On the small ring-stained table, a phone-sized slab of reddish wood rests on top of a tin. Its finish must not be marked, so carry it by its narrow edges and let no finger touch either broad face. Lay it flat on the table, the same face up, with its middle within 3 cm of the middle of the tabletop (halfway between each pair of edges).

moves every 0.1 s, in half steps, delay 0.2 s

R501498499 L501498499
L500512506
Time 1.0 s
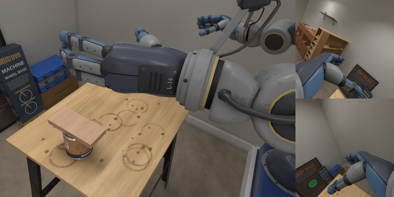C541 R550557410407534513513498599081t513490603i518589604m503590605r489590602e635502324 L491529314450513586586500550081t513510603i518411604m503411605r489410602e612503267

L498534514
L494558521
L491580530
L490592534499496499500
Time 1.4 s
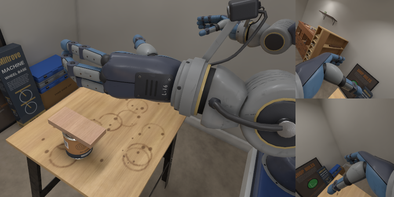C541 R550557410407534513513498599081t513490603i518589604m503590605r489590602e635502324 L490534316450513586586500550081t513510603i518411604m503411605r489410602e610503269

L490596537494490495500
L489596539490484490500
L489594539484476488500
L492588539481472485500
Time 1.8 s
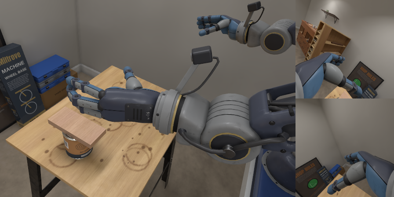C541 R550557410407534513513498599081t513490603i518589604m503590605r489590602e635502324 L487555324446517583584499555081t513510603i518411604m503411605r489410602e597501276

L493582537481472482500
L493578534481472482500
L493576531481472482500
L491578533480472484500
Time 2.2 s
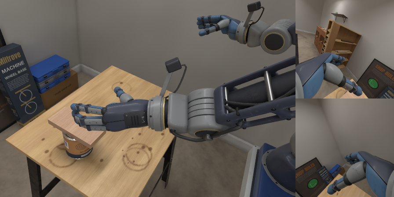C541 R550557410407534513513498599081t513490603i518589604m503590605r489590602e635502324 L485575332434534567571498570081t513510603i518411604m503410605r489410602e582503283

L491580536481472485500
L493578534484474485500
L493574531485476486500
L494564527488480489500
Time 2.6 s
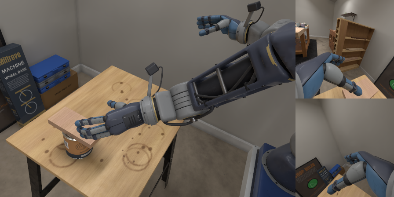C541 R550557410407534513513498599081t513490603i518589604m503590605r489590602e635502324 L482595340427552544553502585081t513510603i518411604m503410605r489410602e562511300

L495552523491486492500
L495534514494492495500
L499520507
L500508503
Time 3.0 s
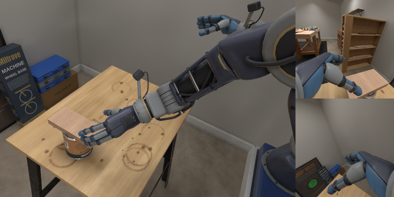C541 R550557410407534513513498599081t513490603i518589604m503590605r489590602e635502324 L481606344427560532544505590081t513510603i518411604m503410605r489410602e555518308

L500502500500500500500
hold
hold
hold
hold
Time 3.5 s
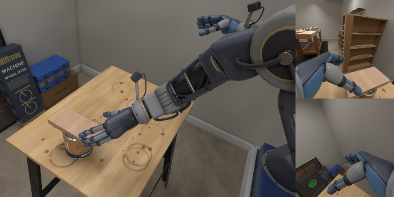C541 R550557410407534513513498599081t513490603i518589604m503590605r489590602e635502324 L480608345427560531543506590081t513510603i518411604m503410605r489410602e553520311

L503496497
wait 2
Li500497499m500497500r500498499
Li501492496m500490498r498485493
Li502493497r497485493
Li502493497r497485492
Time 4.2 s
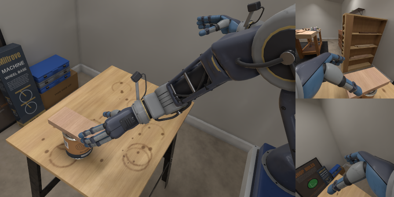C541 R550557410407534513513498599081t513490603i518589604m503590605r489590602e635502324 L480608345427560531543506590081t513510603i518410604m503409605r489409602e553520310

Li502493497r498486490
Li501494496r499486490
Li501494496r499489491
Li501494496r499493493
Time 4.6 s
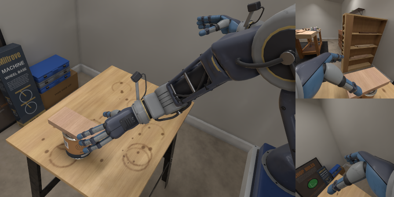C541 R550557410407534513513498599081t513490603i518589604m503590605r489590602e635502324 L480608345427560531543506590081t513511603i520402600m503401603r486386589e553520310

Li501494496r499496496
Li500494496
Li500494496
Li500494496
Li501494496
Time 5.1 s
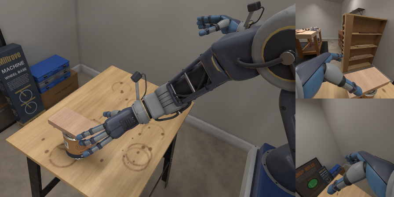C541 R550557410407534513513498599081t513490603i518589604m503590605r489590602e635502324 L480608345427560531543506590081t513511603i521399598m503401603r485379582e553520310

L500498503
L488500513i501495496
L473504527i500496496
L462512535i500496496
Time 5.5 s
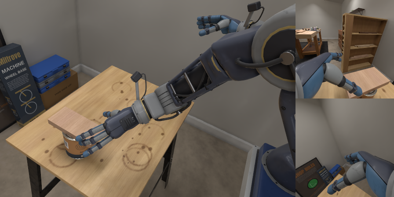C541 R550557410407534513513498599081t513490603i518589604m503590605r489590602e635502324 L480608346427560531543506590081t513511603i521393594m503401603r485378582e552521311

L458522540i500495496
L460532534
L468536525i501496496
L479532516i501496496
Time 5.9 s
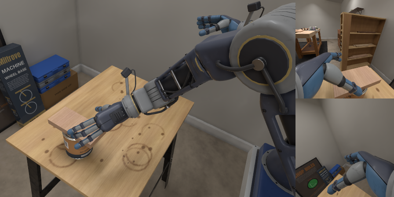C541 R550557410407534513513498599081t513490603i518589604m503590605r489590602e635502324 L471612354427560531543506590081t513511603i521390592m503401603r485378582e546528317

L486528509i501496496
L490522505i500496496
L494514503i500496496
L499504501i500496496
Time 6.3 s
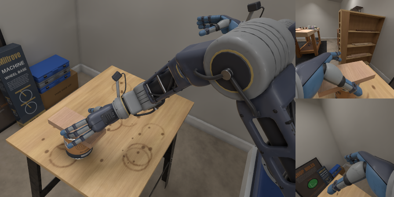C541 R550557410407534513513498599081t513490603i518589604m503590605r489590602e635502324 L466619357427560531543506590081t513511603i522387589m503401603r485378582e542534320

hold
Li500496496
Li500497496
Lt500493502m500508502
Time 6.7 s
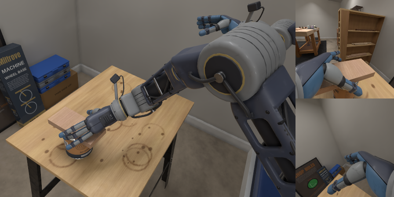C541 R550557410407534513513498599081t513490603i518589604m503590605r489590602e635502324 L466621357427560531543506590081t513511603i522384586m503401603r485378582e541535321

Lt499489502m500513503
Lt498478503i501497497m500513503
Lt499469503m499513502
Lm498512502
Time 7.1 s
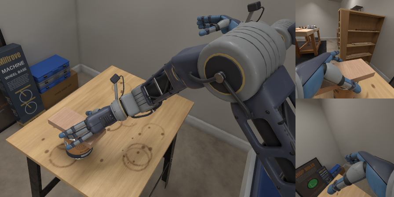C541 R550557410407534513513498599081t513490603i518589604m503590605r489590602e635502324 L466621357427560531543506590081t512501605i522382585m503411606r485378582e541535321

Lt505480500i500499499m497513501
L501500499t503482499m497514501
Lt502485499
L501500499500500500500t501488500
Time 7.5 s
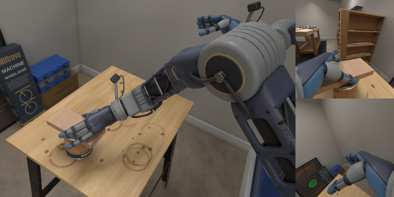C541 R550557410407534513513498599081t513490603i518589604m503590605r489590602e635502324 L466621357427560531543506590079t514487607i522380583m501410606r485378582e541535321

Lt499488500
hold
hold
L503484500
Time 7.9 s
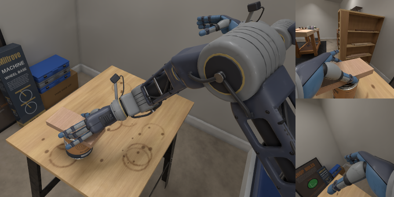C541 R550557410407534513513498599081t513490603i518589604m503590605r489590602e635502324 L466621357426560531544507590080t514488607i522380583m500411606r485378582e541535321

L506468503
L516456518
L530456539
L542472561499500501500
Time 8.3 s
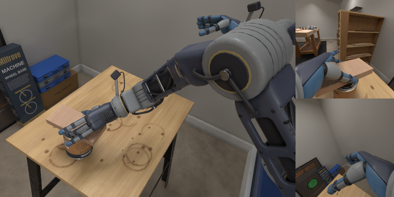C541 R550557410407534513513498599081t513490603i518589604m503590605r489590602e635502324 L467615359427560531543506590079t514488607i522380583m497411606r485378582e544532320

L552494573496500502500
L555516579494500503500
L554528577496500504500
L549546570496500504500e503556555
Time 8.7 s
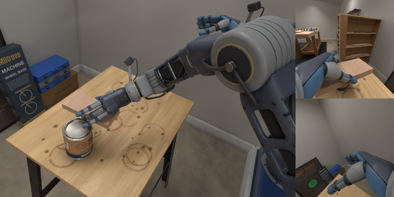C541 R550557410407534513513498599081t513490603i518589604m503590605r489590602e635502324 L477614374426560530543509590079t514488607i522380583m497411606r485378582e548535328

L546558562496500502500e503562555
L540568554496500502500e506568555
L536570547497502503500
L528568537
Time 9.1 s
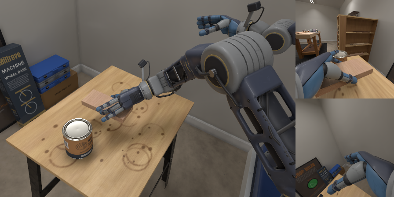C541 R550557410407534513513498599081t513490603i518589604m503590605r489590602e635502324 L486624387425560528543512589079t514488607i522380583m497411606r485378582e549545337

L521556528499500501500
L515542519
L512530514
L506514505
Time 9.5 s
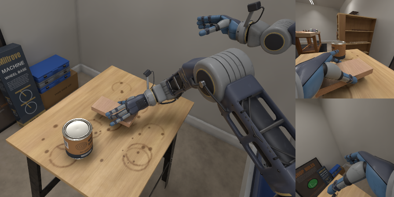C541 R550557410407534513513498599081t513490603i518589604m503590605r489590602e635502324 L491638394424559527543514589079t514488607i522380583m497411606r485378582e551559347

hold
L501498499
hold
L501500499
L501508499
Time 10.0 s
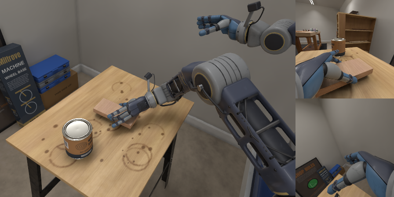C541 R550557410407534513513498599081t513490603i518589604m503590605r489590602e635502324 L492641396424559527543514589079t514488607i522380583m497411606r485378582e551563349

L501516499499500501500
L501518499
L501514499
L501510499
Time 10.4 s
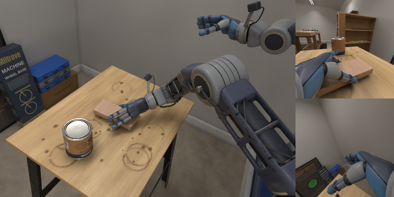C541 R550557410407534513513498599081t513490603i518589604m503590605r489590602e635502324 L492643396424559527543515589079t514488607i522380583m497411606r485378582e551565350

L501506499
hold
hold
Lt503507500m499492499
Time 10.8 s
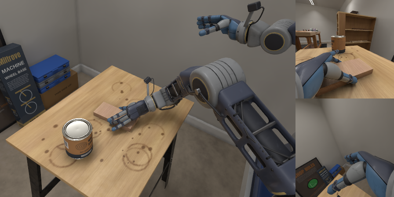C541 R550557410407534513513498599081t513490603i518589604m503590605r489590602e635502324 L492646396424559527543515589079t514488607i522380583m498411606r485378582e551567350

Lt504518497m499487496
Lt505518497m499487496
L500498500t508514497m501487495
Lt503506499m504492498
Lt499502500m505496499
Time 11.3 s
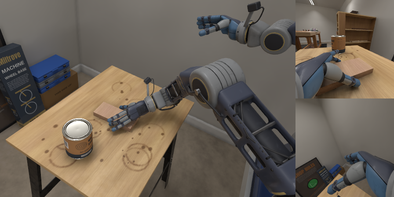C541 R550557410407534513513498599081t513490603i518589604m503590605r489590602e635502324 L492646396424559527543515589081t519502605i522380583m497399603r485378582e551567350

hold
Lt497500500m503501500
L501498499
Lm501500500
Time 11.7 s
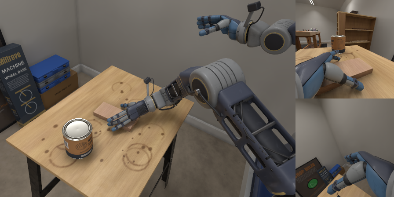C541 R550557410407534513513498599081t513490603i518589604m503590605r489590602e635502324 L492646396424559527543515589081t519506605i522380583m502393601r485378582e551567350

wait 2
L507476495
L515450492
L529430489
L545420484
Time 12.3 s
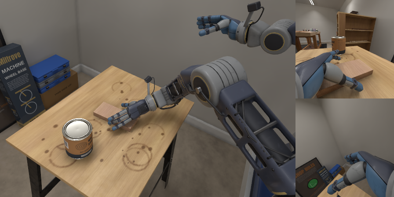C541 R550557410407534513513498599081t513490603i518589604m503590605r489590602e635502324 L494641395424559527543515589081t519506605i522380583m503393601r485378582e552562349

L560418479
L571424473
L574432473
L568438476
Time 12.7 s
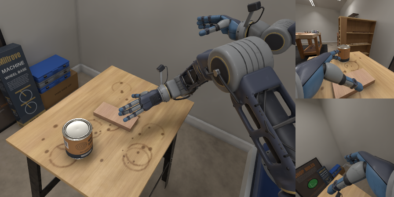C541 R550557410407534513513498599081t513490603i518589604m503590605r489590602e635502324 L504627392424559527543515589081t519506605i522380583m503393601r485378582e556550345

L553452481
L538468486
L519484491
hold
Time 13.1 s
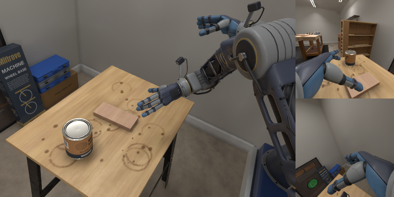C541 R550557410407534513513498599081t513490603i518589604m503590605r489590602e635502324 L517615387424559527543515589081t519506605i522380583m503393601r485378582e564536340

L501498499
hold
hold
hold
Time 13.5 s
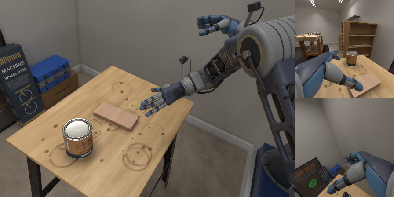C541 R550557410407534513513498599081t513490603i518589604m503590605r489590602e635502324 L518614387424559527543515589081t519506605i522380583m503393601r485378582e564536339

hold
hold
hold
hold
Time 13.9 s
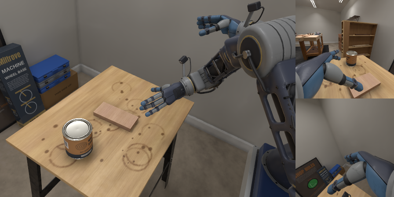C541 R550557410407534513513498599081t513490603i518589604m503590605r489590602e635502324 L518614387424559527543515589081t519506605i522380583m503393601r485378582e564536339

done
